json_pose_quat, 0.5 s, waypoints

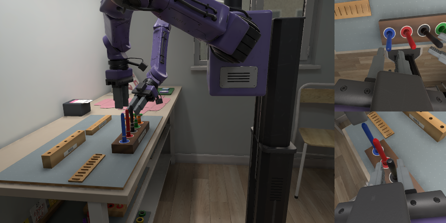R 421 -2 934, 36 74 -57, 90 -44 -1, 26. L 429 110 986, 0 0 -100, -29 -96 0, 24. Base. Camera 158 915 1183, 13 -96 -26, -99 -13 -3
{"right": {"position": [0.421, -0.002, 0.934], "rotation": [0.247, -0.755, -0.466, -0.390], "gripper": 0.026}, "left": {"position": [0.429, 0.110, 0.986], "rotation": [0.001, -0.989, 0.146, 0.001], "gripper": 0.024}, "base": [0.000, 0.000, 0.000]}

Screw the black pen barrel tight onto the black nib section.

{"right": {"position": [0.419, -0.002, 0.908], "rotation": [0.163, -0.831, -0.309, -0.432]}, "left": {"position": [0.427, 0.008, 0.982], "rotation": [-0.002, -0.997, -0.074, 0.000]}}
